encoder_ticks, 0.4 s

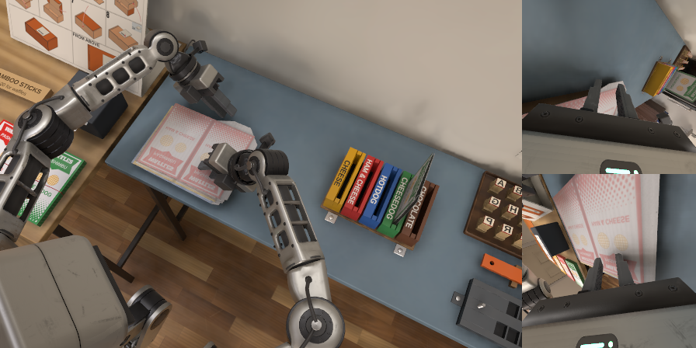R joints 91 9 -93 67 -54 60 -147, 487 117 47, -15 67 -73, 18 -71 -68, 24. L joints 83 33 -73 47 115 -77 23, 625 188 49, 16 -65 -74, 18 -72 67, 27. Torso joints 194. Base. Camera 254 -224 906, 32 26 -91, 63 -77 0
3080,2155,990,2805,1438,2726,373,24,2991,2419,1215,2577,3357,1170,2313,27,194,0,0,2048

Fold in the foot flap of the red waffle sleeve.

3067,2150,978,2798,1432,2729,372,27,2977,2379,1215,2546,3347,1190,2309,27,193,0,0,2048
